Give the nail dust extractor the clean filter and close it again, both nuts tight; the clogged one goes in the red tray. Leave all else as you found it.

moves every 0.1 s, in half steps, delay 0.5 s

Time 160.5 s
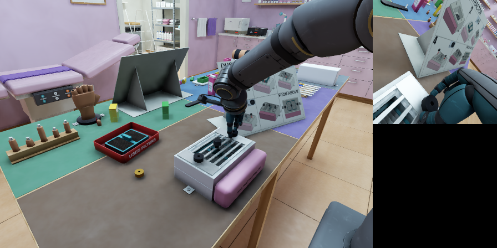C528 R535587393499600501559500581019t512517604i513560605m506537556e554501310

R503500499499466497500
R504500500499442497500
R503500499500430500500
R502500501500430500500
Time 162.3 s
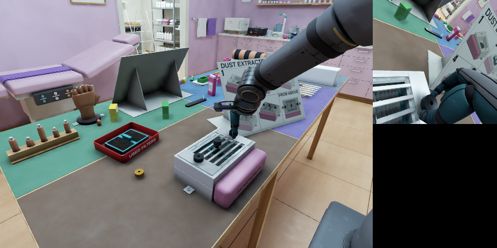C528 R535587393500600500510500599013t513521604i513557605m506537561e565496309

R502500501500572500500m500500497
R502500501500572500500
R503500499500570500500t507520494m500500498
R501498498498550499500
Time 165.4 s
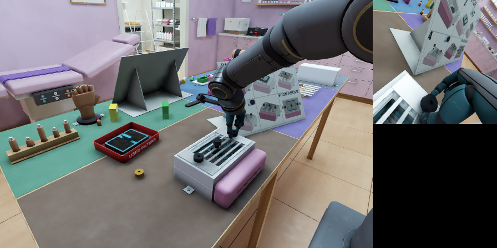C528 R536587393501600500567500574019t511517604i513561605m506536558e551503311

R499450502501498507500t500496500i499504501
R502430501498498526500t500490500i499510501
R505420498499498549500t500487500i500514500
R507412495503496572500
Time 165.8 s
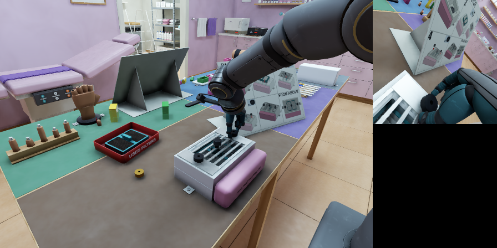C528 R536587393501600500567500574020t512517605i513561605m506537562e552503311

R507406490515494584500
R505408482530492586500
R500414473546496576500
R491420461564500558500
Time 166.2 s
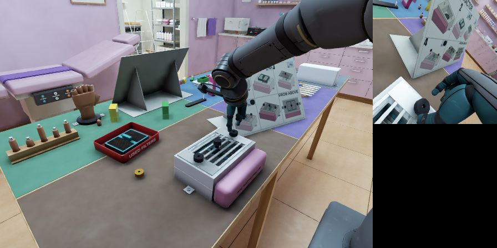C528 R535578393489599499566508575032t512509605i512570606m506537562e560498309

R480426451570506539500e576512411
R473440443560512515500e522508419
R472458449543514500500
R481478467523512494500
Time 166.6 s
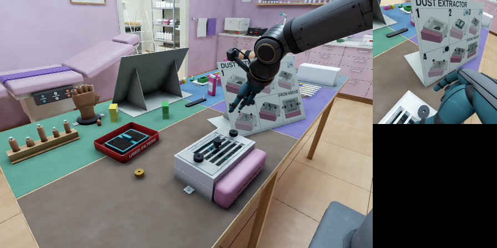C528 R535563391446583511555525579041t512503605i513576605m506537562e591492303

hold
R496498498
hold
hold
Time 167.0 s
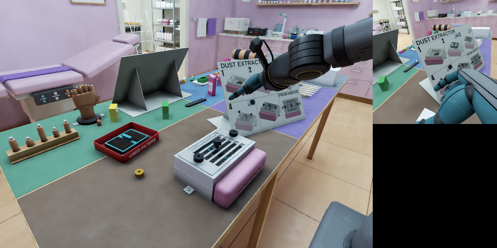C528 R531551383436565540557505582041t512503605i513576605m506537562e601494291

hold
hold
hold
hold
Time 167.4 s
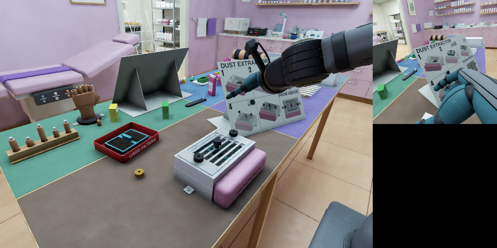C528 R530550381438564545559500581041t512503605i513576605m506537562e600494290

hold
hold
hold
hold
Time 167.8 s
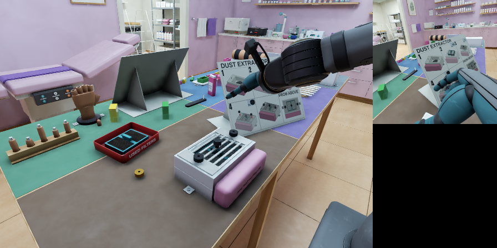C528 R530550381438564545559500581041t512503605i513576605m506537562e600494290

hold
hold
hold
hold
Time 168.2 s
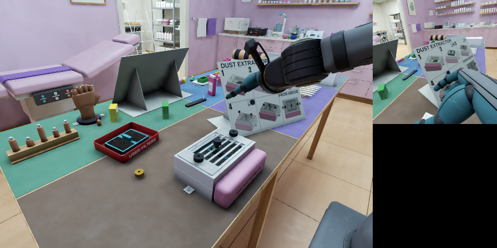C528 R530550381438564545559500581041t512503605i513576605m506537562e600494290

done
